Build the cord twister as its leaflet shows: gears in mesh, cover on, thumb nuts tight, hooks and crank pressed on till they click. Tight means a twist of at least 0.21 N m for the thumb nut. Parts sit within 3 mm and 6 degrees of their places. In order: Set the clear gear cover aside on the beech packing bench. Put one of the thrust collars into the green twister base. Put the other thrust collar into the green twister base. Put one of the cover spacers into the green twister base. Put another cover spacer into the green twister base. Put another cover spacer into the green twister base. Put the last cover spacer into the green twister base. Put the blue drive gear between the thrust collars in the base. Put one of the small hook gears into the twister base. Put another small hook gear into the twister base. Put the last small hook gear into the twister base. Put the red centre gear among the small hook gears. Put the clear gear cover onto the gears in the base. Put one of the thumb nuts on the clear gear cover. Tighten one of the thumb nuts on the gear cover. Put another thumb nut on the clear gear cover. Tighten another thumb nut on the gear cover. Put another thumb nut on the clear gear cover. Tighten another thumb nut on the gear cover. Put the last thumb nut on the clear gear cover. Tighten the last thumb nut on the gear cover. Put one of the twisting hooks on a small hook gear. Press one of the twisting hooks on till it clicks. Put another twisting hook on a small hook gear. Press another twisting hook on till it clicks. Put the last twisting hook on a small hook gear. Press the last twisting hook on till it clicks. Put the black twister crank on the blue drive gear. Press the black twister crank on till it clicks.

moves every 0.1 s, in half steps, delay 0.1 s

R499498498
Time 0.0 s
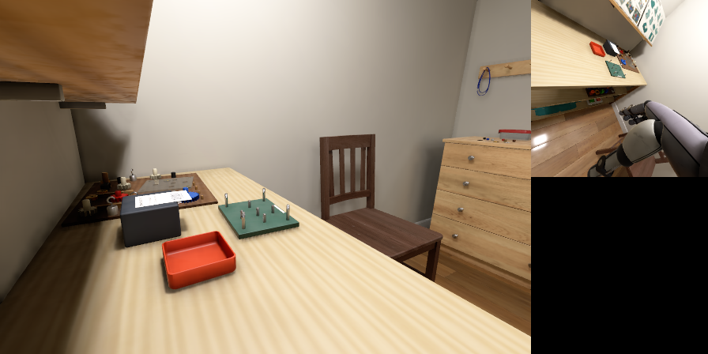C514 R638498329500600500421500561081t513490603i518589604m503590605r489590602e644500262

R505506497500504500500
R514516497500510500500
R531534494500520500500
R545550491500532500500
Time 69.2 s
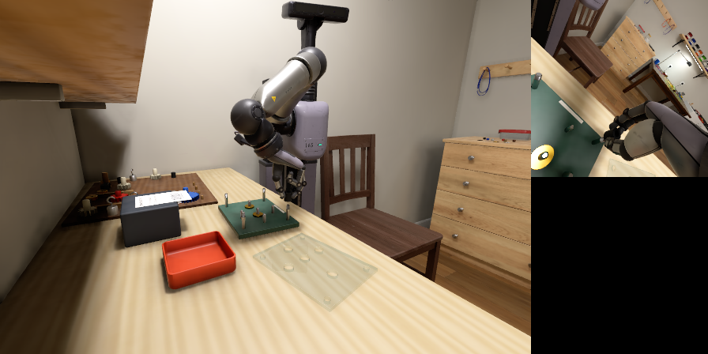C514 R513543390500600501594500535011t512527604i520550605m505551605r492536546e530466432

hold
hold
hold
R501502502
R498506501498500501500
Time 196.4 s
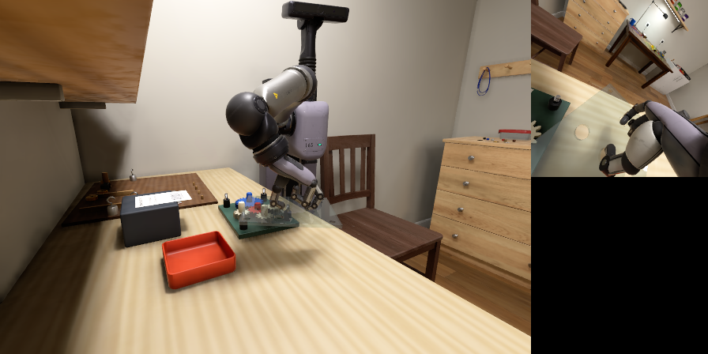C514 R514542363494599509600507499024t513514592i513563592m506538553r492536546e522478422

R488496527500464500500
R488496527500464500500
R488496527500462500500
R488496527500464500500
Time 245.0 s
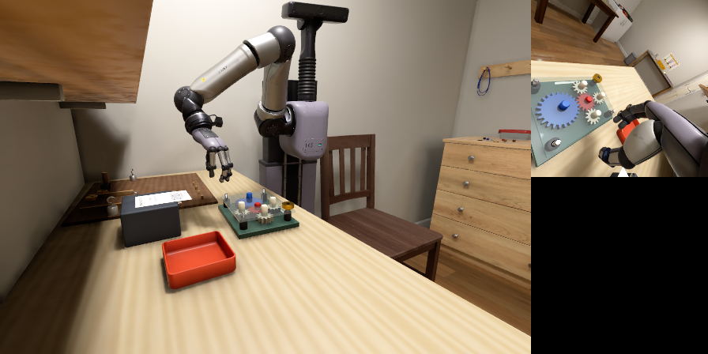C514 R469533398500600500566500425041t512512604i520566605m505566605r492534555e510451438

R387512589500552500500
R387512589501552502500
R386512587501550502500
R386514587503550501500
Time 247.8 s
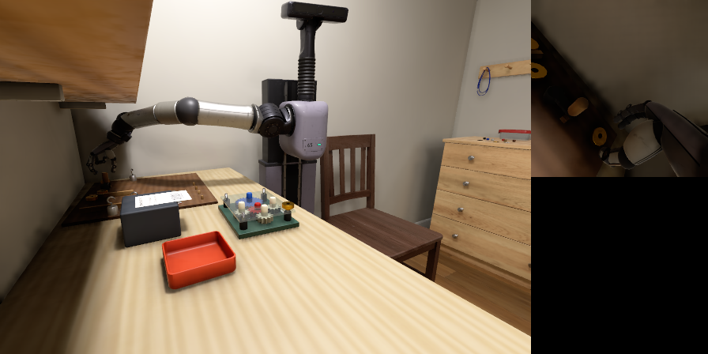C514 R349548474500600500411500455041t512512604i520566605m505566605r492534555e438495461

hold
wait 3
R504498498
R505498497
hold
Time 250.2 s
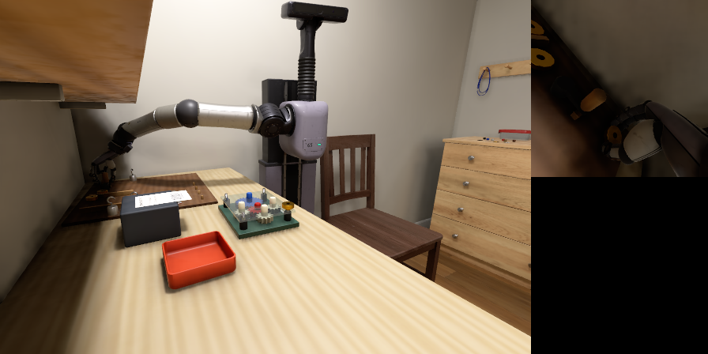C514 R350557472500600500411500455025t513519605i520556606m505558606r492534555e438497461

Rm500494498
Rr500500497
Ri499495499m500494498
Rt500512497r500500498
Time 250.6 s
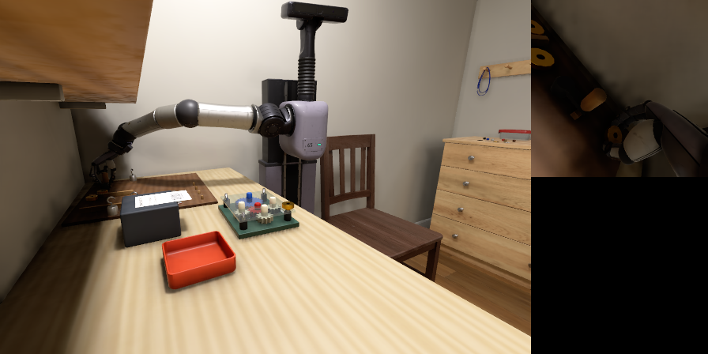C514 R350557473500600500411500455023t513521604i520556605m505557605r492534552e438497461

Ri499494499r500500498
Rt501513497m499493498r500500498
Rr500500498
R503490501r500500498
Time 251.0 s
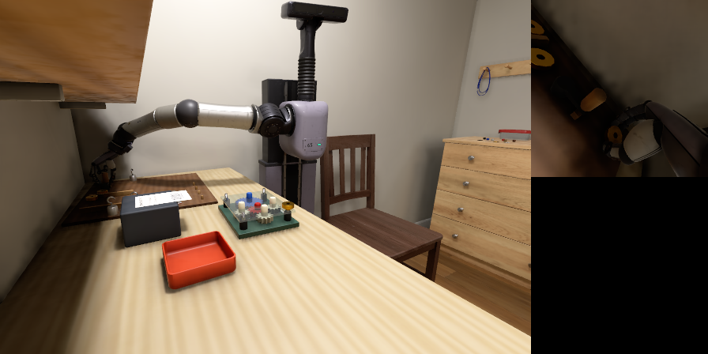C514 R350557472500600500411500455023t513521604i519556605m505557605r492534550e438497461

R503478501t501514497r500501498
R509470500500498500500i500493498
R521470500500492500500t501514496
R542470502502484499500m500492497r500501499
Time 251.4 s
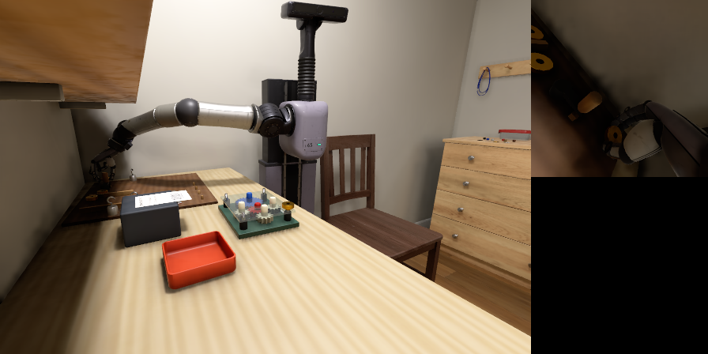C514 R350554473500600500411500455023t513521604i520555605m505557605r492535548e438496461

R566468505502472499500t501515496i499493498
R588466502500462500500e525442470
R598464497500456500500t501516495e529438470
R601466484500452500500e532440471
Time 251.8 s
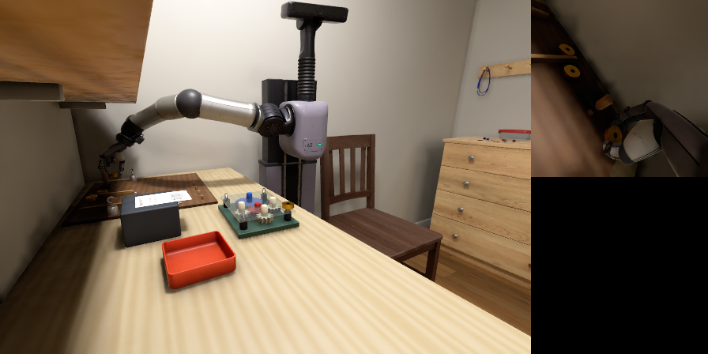C514 R361549473500600500419500441022t513521604i520555605m505557605r492536547e441489456

R597470470500450500500e533446473
R593476458499450498500
R590478451499450498500
R589478449501450497500
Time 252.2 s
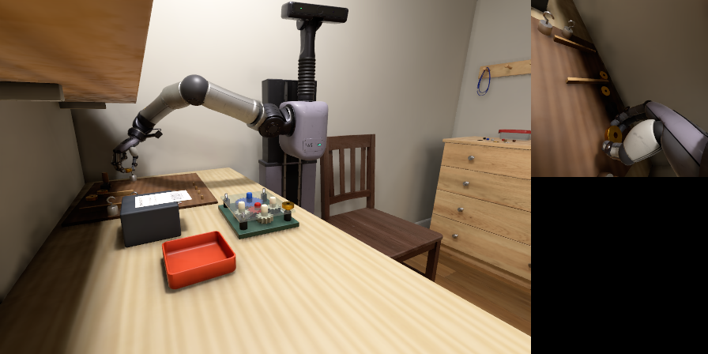C514 R376545469499600500438499422022t513521604i520555605m505557605r492536547e447479451

R589476449502450499500
R588476448502450499500
R589478447500450500500
R588478448499450498500
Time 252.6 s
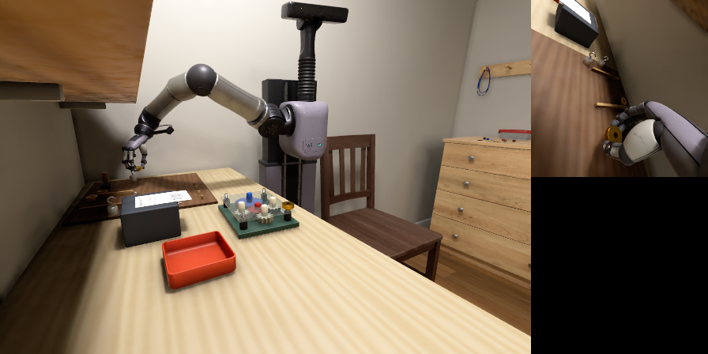C514 R390541460499600500462500408022t513521604i520555605m505557605r492536547e454473446

R589478449499450498500
R588478448501450497500
R588478448502450499500e551468477
R588478448500450500500
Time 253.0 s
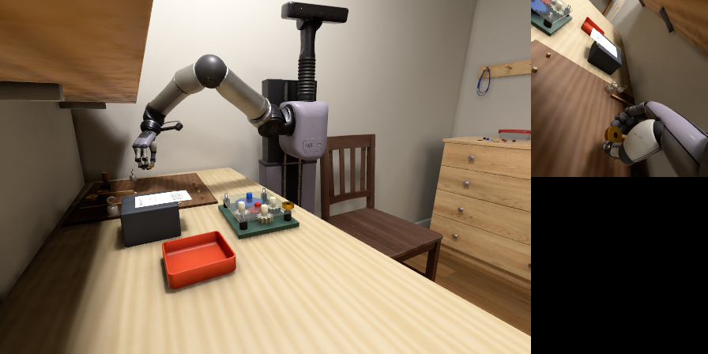C514 R404538452500600500489500401022t513521604i520555605m505557605r492536547e462468442

R589478449500450500500
R589478449499450498500
R589478449501450497500
R588478448499450498500
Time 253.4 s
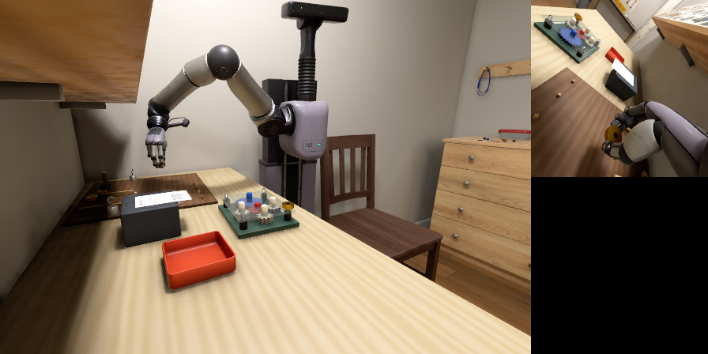C514 R418535443499600500517500401022t513521604i520555605m505557605r492536547e471463438

R586478449500450500500
R587478450500452500500
R587478450500452500500
R587478450500452500500
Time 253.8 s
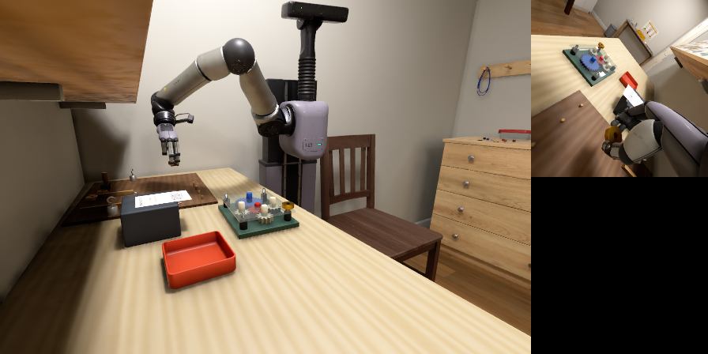C514 R432532435499600500543500410022t513521604i520555605m505557605r492536547e482459434

R589478449501450497500
R587478450501450497500
R587478450499450498500
R587480450500452500500
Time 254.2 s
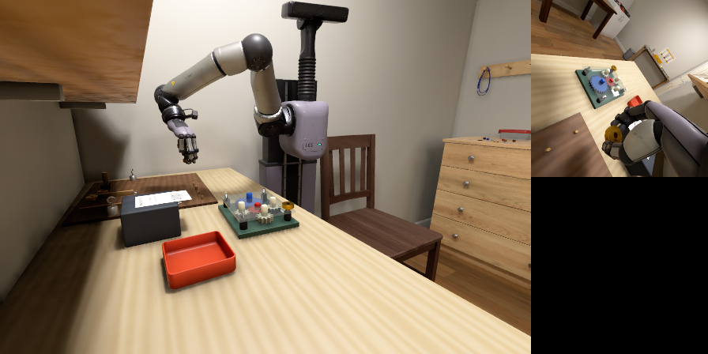C514 R446528427500600500567500426022t513521604i520555605m505557605r492536547e494457432

R587482450500452500500
R585488451500452500500
R583498452500452500500
R577514453499452498500
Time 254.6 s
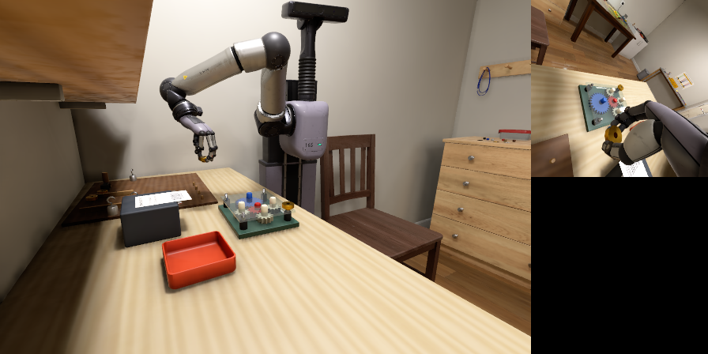C514 R460526418499600500585501447022t513521604i520555605m505557605r492536547e506457432

R574534455499454498500
R561560465500462500500
R542584477500474500500
R526586488500484500500
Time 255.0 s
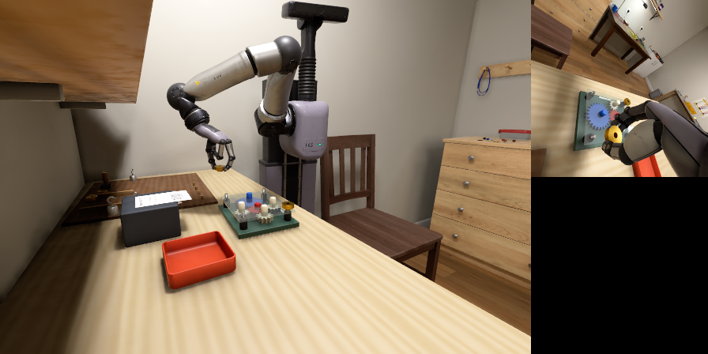C514 R471532411500600500595500469022t513521604i520555605m505557605r492536547e513459431

R511568499t500515496i498492498m500491497
R504544503
R501522502
R503510501
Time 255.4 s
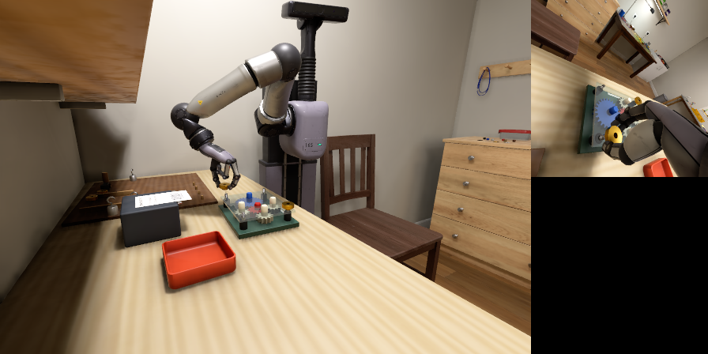C514 R473543410500600501596500474022t513521604i519555605m505557605r492536547e513464427

R502504499
hold
hold
hold
hold
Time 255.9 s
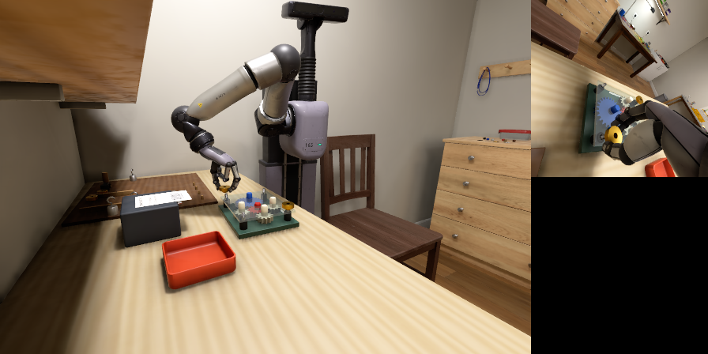C514 R473545410500600500596500474022t512521604i519555605m505557605r492536547e512465426

hold
hold
R502498504
hold
hold
R501498502
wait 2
R503500505
R504504507
R505506504
R503508501
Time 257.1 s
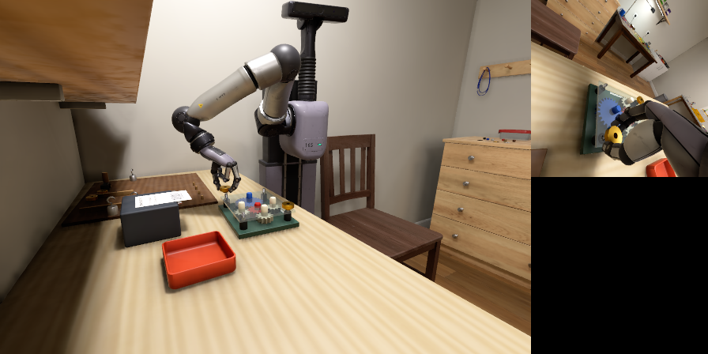C514 R473545411500600500596500474022t512521604i519555605m505557605r492536547e513465426

R499508503
R498506505
R502502508
R505502509
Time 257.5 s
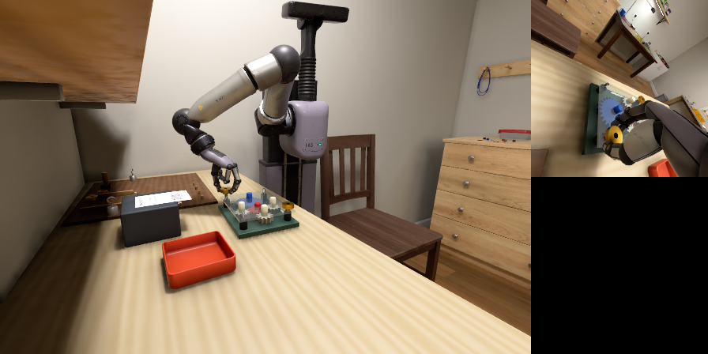C514 R473546411500600500596500474022t512521604i519555605m505557605r492536547e512466426

R506502503
R506502499
R502500495
R497500495t502516496m500492497
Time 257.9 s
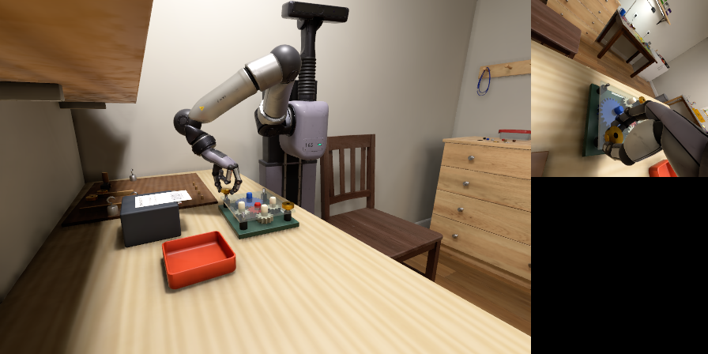C514 R474547411500600500596500474022t512521604i519555605m505557605r492536547e513466426

R497502499
R500506504500506500500
R500506504500528500500
R502502504498554501500
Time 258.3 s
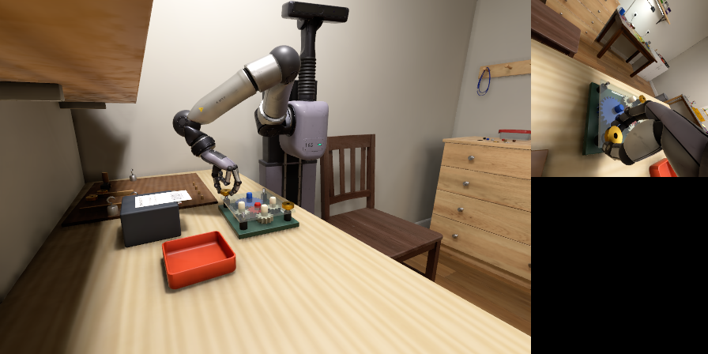C514 R474547411500600500596500472022t512521604i519555605m505557605r492536547e512466426

R500500504498574501500
R500500504500580500500
R499500503500560500500t504516496
hold
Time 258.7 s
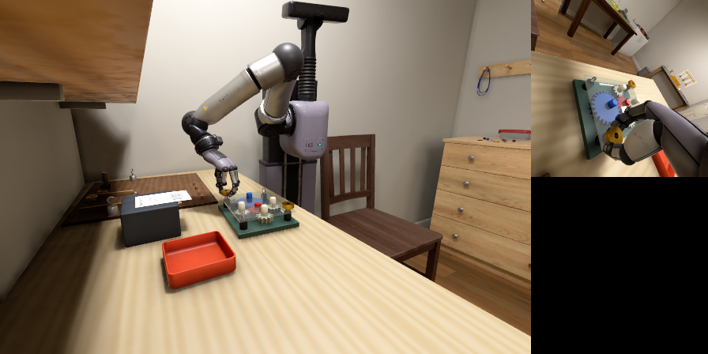C514 R474548411500600500579500438022t511521604i519555605m505558605r492536547e514464427

R499500503500514500500
hold
hold
hold
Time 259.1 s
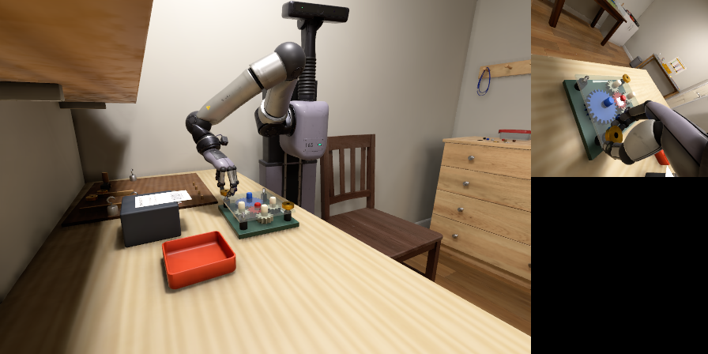C514 R474548411500600500572500431022t512522604i519556605m505558605r492536547e516464428

Rt502508499i500496499m500495499
Rt499500500i500499500m500499500
Rt500499500i500501500m500501500
Rt500497500i499503500m500503500
Rt501497500i499503500m500503500
hold
Ri500501500
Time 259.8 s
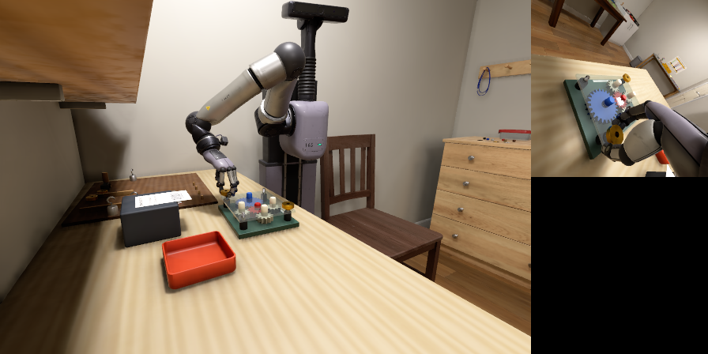C514 R473548411500600500572500431030t512518604i519560606m506562606r492536547e516464428

Rt500499500
R500498487500494500500i500502500r500500501
R496500463500480500500i501502500r500499504
R510500472500468500500i501501500r500498505
R535500515500460500500r500499505
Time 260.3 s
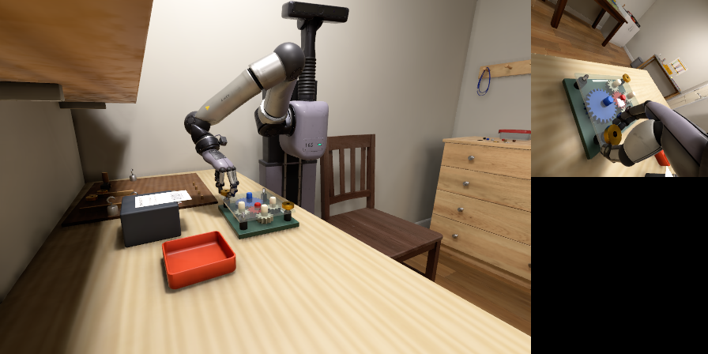C514 R473548409500600500574500433032t512517604i519562606m506562606r492535548e515464428

R535498552500456500500
R502498563500456500500t502504500r500500502
R465498528500456500500t504507500
R444498469500456500500t501503500r500500501
